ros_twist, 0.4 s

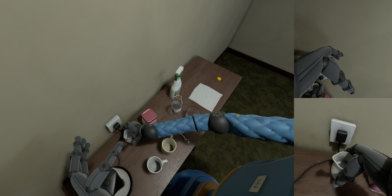R 643 57 60, 11 36 -93, 96 -28 0, 87, tips 17 -5 124, 28 99 125, 6 100 125, -17 101 121. L 527 196 525, 53 -85 -2, -83 -52 22, 96, tips 17 13 122, 29 -106 124, 6 -107 125, -18 -107 121. Camera 359 180 888, 39 -39 -83, -75 -67 -3

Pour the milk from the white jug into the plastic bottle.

right_twist: {linear: {x: 0.000, y: 0.000, z: 0.000}, angular: {x: 0.00, y: 0.00, z: 0.00}}
right_gripper: {position: 0.080}
right_thumb: {thumb_x: 0.000, thumb_y: 0.015, thumb_z: -0.001}
right_index: {index_x: 0.000, index_y: -0.012, index_z: 0.000}
right_middle: {middle_x: 0.000, middle_y: -0.014, middle_z: 0.000}
right_ring: {ring_x: 0.000, ring_y: -0.014, ring_z: 0.000}
left_twist: {linear: {x: 0.000, y: 0.000, z: 0.000}, angular: {x: 0.00, y: 0.00, z: 0.00}}
left_gripper: {position: 0.096}
left_thumb: {thumb_x: 0.000, thumb_y: 0.000, thumb_z: 0.000}
left_index: {index_x: 0.000, index_y: 0.000, index_z: 0.000}
left_middle: {middle_x: 0.000, middle_y: 0.000, middle_z: 0.000}
left_ring: {ring_x: 0.000, ring_y: 0.000, ring_z: 0.000}
